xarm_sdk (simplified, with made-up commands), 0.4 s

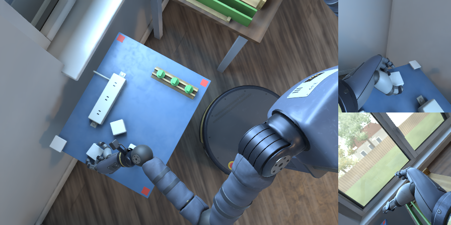R 526 -138 328, 45 89 -10, 89 -44 13, 96, tips 15 -12 123, 21 106 124, 4 106 125, -13 107 122, -28 104 102. L 363 642 53, 70 21 -68, 29 -96 0, 40, tips 15 -9 124, 15 -85 125, 6 -44 74, -10 -40 66, -21 -39 59. Base. Camera 228 411 1210, 8 -7 -99, -60 -80 1
right.set_servo_cartesian([525.7, -138.3, 328.1, 129.6, -80.6, 113.9])
right.set_gripper_position(850)
right.move_thumb(14.9, -12.0, 123.1)
right.move_index(21.1, 105.6, 124.2)
right.move_middle(3.9, 106.3, 125.3)
right.move_ring(-12.5, 106.7, 121.6)
right.move_little(-28.2, 104.4, 102.2)
left.set_servo_cartesian([362.6, 641.9, 52.7, 179.9, -47.1, 17.0])
left.set_gripper_position(357)
left.move_thumb(14.8, -8.8, 124.4)
left.move_index(14.9, -84.6, 125.3)
left.move_middle(6.1, -43.7, 74.3)
left.move_ring(-10.1, -40.1, 66.2)
left.move_little(-21.3, -39.4, 59.4)
base.move(0.0, 0.0, 0.0)

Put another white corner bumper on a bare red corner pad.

right.set_servo_cartesian([525.9, -138.1, 327.9, 129.6, -80.6, 113.8])
left.set_servo_cartesian([363.0, 642.4, 34.7, 179.9, -47.2, 16.6])
left.set_gripper_position(355)
left.move_thumb(14.7, -8.9, 124.4)
left.move_index(15.0, -84.4, 125.3)
left.move_middle(6.1, -43.9, 73.7)
left.move_ring(-10.2, -40.0, 66.1)
left.move_little(-20.9, -39.5, 59.5)
